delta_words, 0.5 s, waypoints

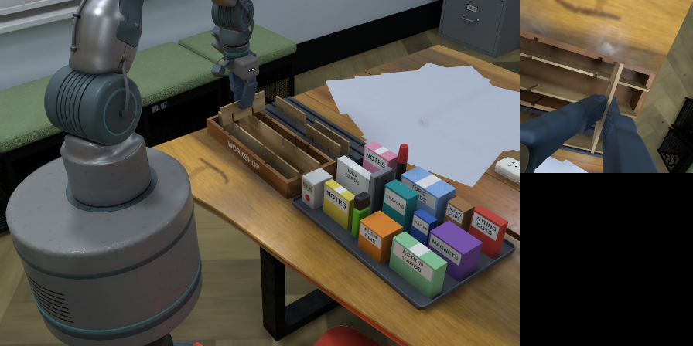R -67 699 1286, 4 100 4, -56 -1 83, 3. Base. Camera 1556, -2 58 82, 100 3 0

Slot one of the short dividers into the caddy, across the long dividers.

R right 1 down 13 away 1 tipaway 0 close 3 B501499500
